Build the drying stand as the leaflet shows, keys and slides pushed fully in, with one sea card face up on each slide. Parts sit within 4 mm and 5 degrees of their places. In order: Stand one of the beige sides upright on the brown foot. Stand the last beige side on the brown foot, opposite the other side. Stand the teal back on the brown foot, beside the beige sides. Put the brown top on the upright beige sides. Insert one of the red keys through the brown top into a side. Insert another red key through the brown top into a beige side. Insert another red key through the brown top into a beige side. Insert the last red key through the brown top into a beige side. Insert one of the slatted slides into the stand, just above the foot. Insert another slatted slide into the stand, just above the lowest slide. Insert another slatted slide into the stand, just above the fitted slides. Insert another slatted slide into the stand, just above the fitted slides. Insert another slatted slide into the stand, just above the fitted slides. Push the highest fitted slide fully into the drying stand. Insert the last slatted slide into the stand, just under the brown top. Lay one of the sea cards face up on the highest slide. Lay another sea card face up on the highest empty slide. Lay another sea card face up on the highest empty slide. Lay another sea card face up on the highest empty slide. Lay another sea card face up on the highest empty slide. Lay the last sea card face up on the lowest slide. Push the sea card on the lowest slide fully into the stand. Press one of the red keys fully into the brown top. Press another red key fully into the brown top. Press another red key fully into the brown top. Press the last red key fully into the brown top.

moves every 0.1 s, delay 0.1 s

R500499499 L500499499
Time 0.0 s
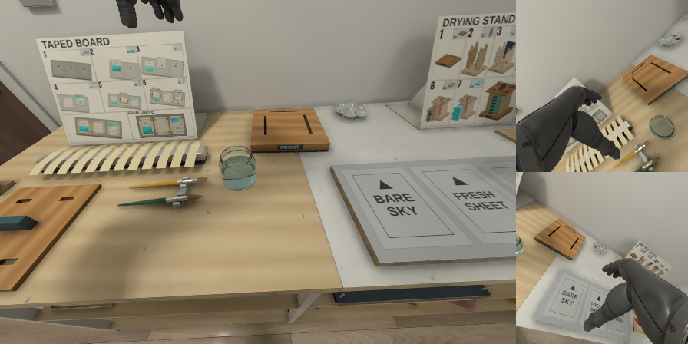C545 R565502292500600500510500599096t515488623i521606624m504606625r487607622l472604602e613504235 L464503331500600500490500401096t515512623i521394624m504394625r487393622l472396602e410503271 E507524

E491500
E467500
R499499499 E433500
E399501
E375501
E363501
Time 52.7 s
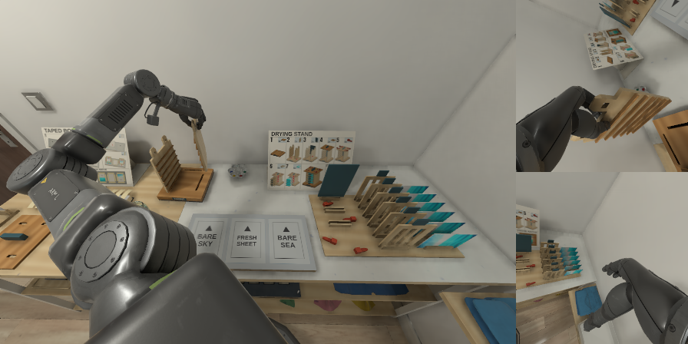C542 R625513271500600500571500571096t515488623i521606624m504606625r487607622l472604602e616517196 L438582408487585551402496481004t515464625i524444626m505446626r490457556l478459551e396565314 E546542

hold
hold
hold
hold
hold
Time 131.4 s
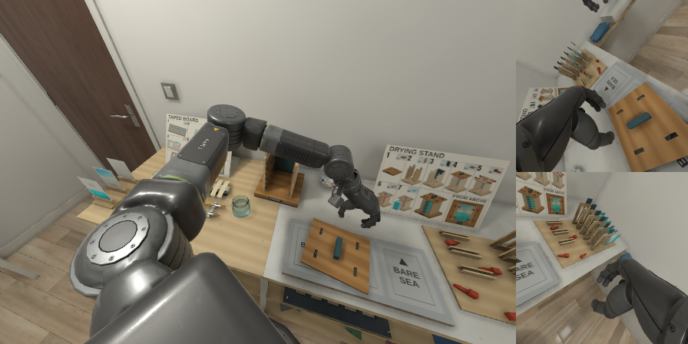C542 R631605248500600500598500519034t514522625i523571625m506571626r490540566l479539560e620546166 L575626326505599512410499544050t515486624i523421625m507420626r490460566l478461560e479560353 E546542

L495548490504501498500
L495542490504501498500
L496532493503500498500
R498498499 L497522495502500498500
L498511498
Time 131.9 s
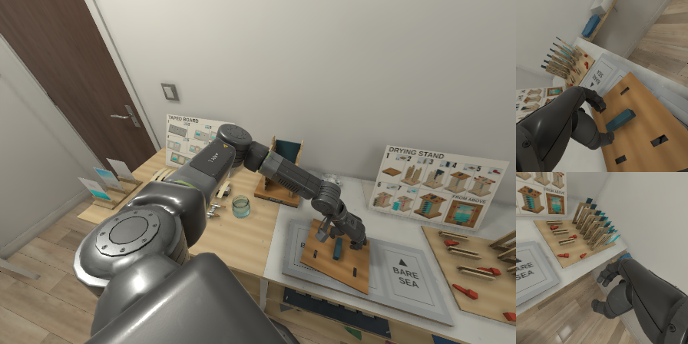C542 R631605248500600500598500519034t514522625i523571625m506571626r490540566l479539560e620546166 L574647322508598518411499545050t515486624i523421625m507420626r490460566l478461560e481570351 E546542

hold
R499499500
L499498500
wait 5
R498498501 L498499501
hold
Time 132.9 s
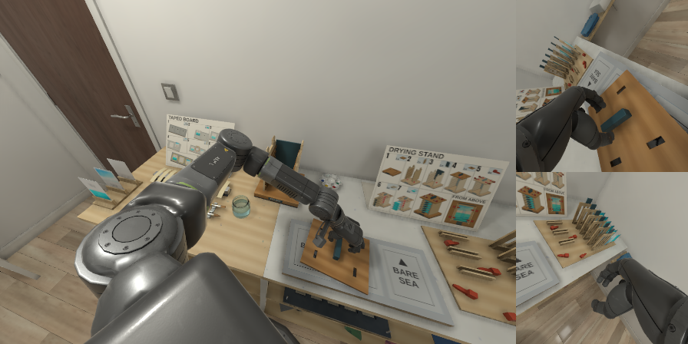C542 R631605248500600500598500519034t514522625i523571625m506571626r490540566l479539560e620546166 L573650321509598518411500545050t515486624i523421625m507420626r490460566l478461560e481572351 E546542

hold
R498499500
hold
L499500500t500496500i500503500m500504500
L499504500t500493500i500505500m500506500
L499510499
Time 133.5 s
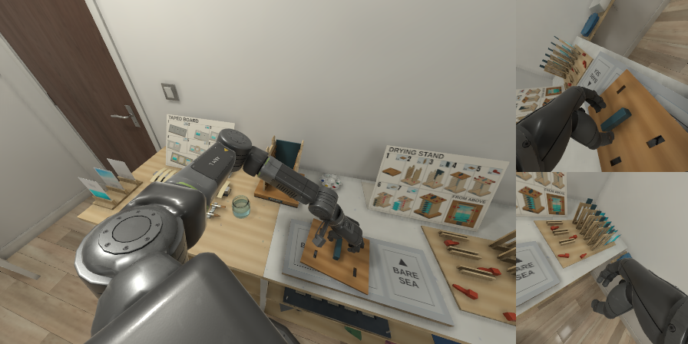C542 R631605249500600500598500519034t514522625i523571625m506571626r490540566l479539560e620546166 L573650322509598518411500545047t515484624i523422625m507422626r490460566l478461560e481572351 E546542

L499517499t500495500i500505500m500506500
L499521499t500496500i500505500m500506500
L499518500t500496500i500505500m500506500
L499513500t500496500i500505500m500506500
Lt500496500i500505500m500506500
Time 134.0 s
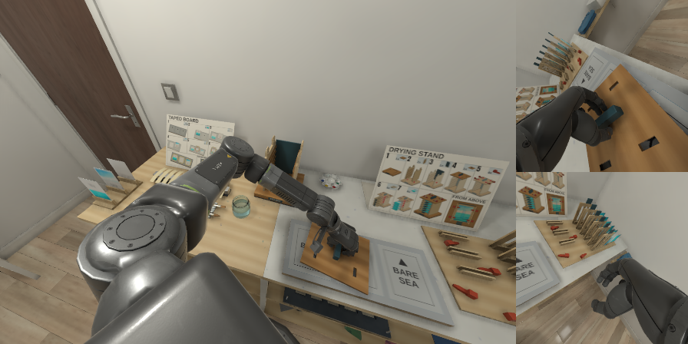C542 R631605249500600500598500519034t514522625i523571625m506571626r490540566l479539560e620546166 L573660322509598518411500545029t515476625i523431625m507432626r490460566l478461560e482578349 E546542

Lt500495500i500505500m500506500
L499499500t500495500i500505500m500506500
L499499500t500495500i500505500m500506500
Lt500495500i500505500m500501499
Lt500495500i500505500
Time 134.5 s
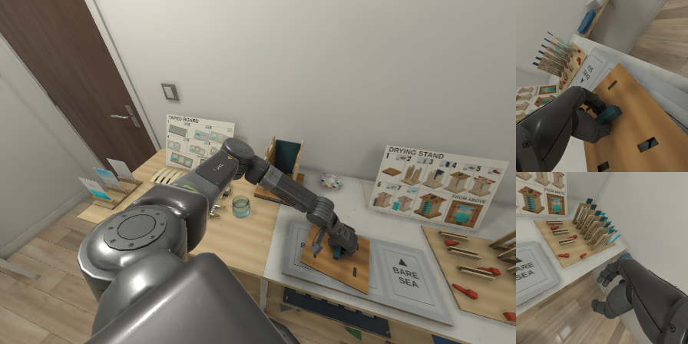C542 R631605249500600500598500519034t514522625i523571625m506571626r490540566l479539560e620546166 L574660321509598518411500545017t515470625i523437625m507438627r490460566l478461560e482579349 E546542

Lt500499500i500501500m500503499
Lt500493498i499503499m499508498l500500499
Lt501486495i499507497m499511496r500500497l501500497
Lt502481493i499510496m499512495
Li499509497r500500497
Lm499512495r500500497l501500497
